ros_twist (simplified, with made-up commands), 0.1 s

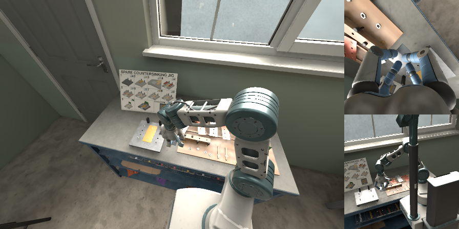R 392 271 99, 18 -1 -98, 6 100 0, 37, tips 0 -27 157, 14 0 151, 0 29 158, -12 0 151. Base. Camera 17 182 728, 65 16 -74, 24 -97 0

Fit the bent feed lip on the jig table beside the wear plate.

twist: {linear: {x: -0.091, y: 0.234, z: 0.001}, angular: {x: -0.07, y: 0.07, z: 0.11}}
gripper: {position: 0.022}
thumb: {thumb_x: 0.000, thumb_y: 0.000, thumb_z: 0.000}
index: {index_x: 0.000, index_y: 0.000, index_z: 0.000}
middle: {middle_x: 0.000, middle_y: 0.000, middle_z: 0.000}
ring: {ring_x: 0.000, ring_y: 0.000, ring_z: 0.000}
cmd_vel: {linear: {x: 0.000, y: 0.000}, angular: {z: 0.00}}
